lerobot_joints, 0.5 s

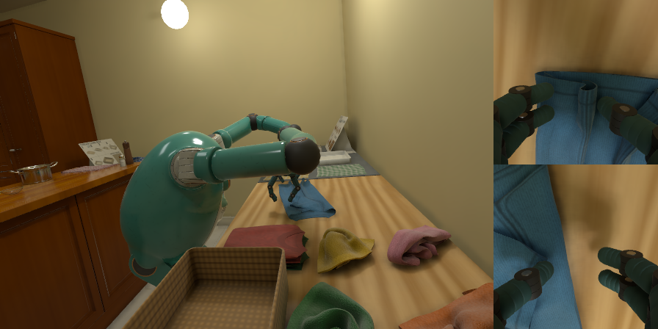R joints 114 56 -66 122 106 -93 -79, 370 -70 832, -17 2 -98, -98 13 18, 40, tips 0 -29 146, 12 28 147, -12 29 147. L joints 129 80 -97 113 -68 84 53, 443 233 818, -21 1 -98, 98 -5 -21, 39, tips 0 29 145, 12 -28 147, -12 -27 147. Torso joints 321. Base. Camera 256 -1035 1156, 0 98 -18, 99 -2 -12
{"right_j1.pos": 113.7, "right_j2.pos": 55.8, "right_j3.pos": -66.2, "right_j4.pos": 122.0, "right_j5.pos": 105.6, "right_j6.pos": -93.3, "right_j7.pos": -79.3, "right_grip.pos": 32, "right_thumb_x.pos": 0.0, "right_thumb_y.pos": -29.0, "right_thumb_z.pos": 145.6, "right_index_x.pos": 11.5, "right_index_y.pos": 27.9, "right_index_z.pos": 146.6, "right_middle_x.pos": -11.5, "right_middle_y.pos": 28.5, "right_middle_z.pos": 146.7, "left_j1.pos": 129.3, "left_j2.pos": 79.8, "left_j3.pos": -97.1, "left_j4.pos": 113.0, "left_j5.pos": -68.1, "left_j6.pos": 83.6, "left_j7.pos": 53.1, "left_grip.pos": 31, "left_thumb_x.pos": 0.0, "left_thumb_y.pos": 28.7, "left_thumb_z.pos": 145.5, "left_index_x.pos": 11.5, "left_index_y.pos": -27.7, "left_index_z.pos": 146.6, "left_middle_x.pos": -11.5, "left_middle_y.pos": -27.2, "left_middle_z.pos": 146.7, "t1.pos": 321.1, "forward.pos": 0.0, "left.pos": 0.0, "turn_left.pos": 0.0}

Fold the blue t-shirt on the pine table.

{"right_j1.pos": 113.7, "right_j2.pos": 55.8, "right_j3.pos": -66.0, "right_j4.pos": 123.2, "right_j5.pos": 105.8, "right_j6.pos": -93.1, "right_j7.pos": -78.1, "right_grip.pos": 32, "right_thumb_x.pos": 0.0, "right_thumb_y.pos": -28.9, "right_thumb_z.pos": 145.7, "right_index_x.pos": 11.5, "right_index_y.pos": 28.6, "right_index_z.pos": 146.5, "right_middle_x.pos": -11.5, "right_middle_y.pos": 28.4, "right_middle_z.pos": 146.7, "left_j1.pos": 129.3, "left_j2.pos": 80.6, "left_j3.pos": -97.0, "left_j4.pos": 114.4, "left_j5.pos": -68.3, "left_j6.pos": 83.4, "left_j7.pos": 53.8, "left_grip.pos": 32, "left_thumb_x.pos": 0.0, "left_thumb_y.pos": 29.0, "left_thumb_z.pos": 145.5, "left_index_x.pos": 11.5, "left_index_y.pos": -27.8, "left_index_z.pos": 146.7, "left_middle_x.pos": -11.5, "left_middle_y.pos": -27.6, "left_middle_z.pos": 146.8, "t1.pos": 321.1, "forward.pos": 0.1, "left.pos": 0.0, "turn_left.pos": 0.0}
